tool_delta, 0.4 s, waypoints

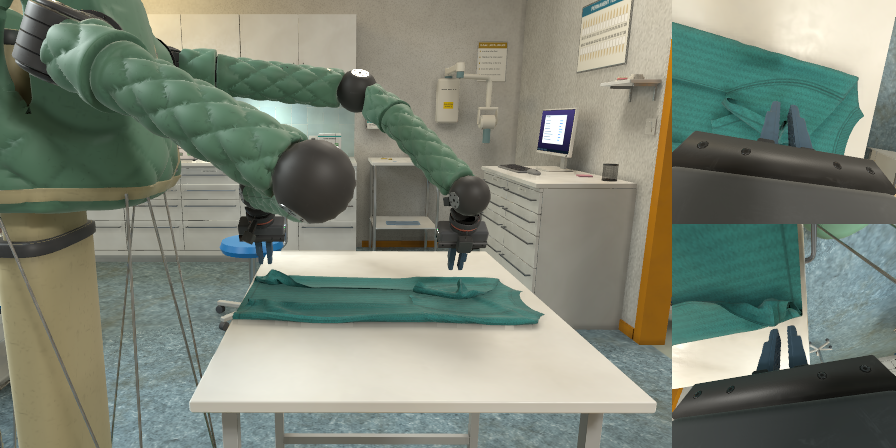R -183 352 1267, 0 91 42, -100 0 0, 12. L 294 346 1195, 0 88 47, 100 0 -1, 12. Base. Camera 1228, 0 20 98, 100 0 0

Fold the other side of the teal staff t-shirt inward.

R491505519500526500496 L514499526501472500496 B500500500
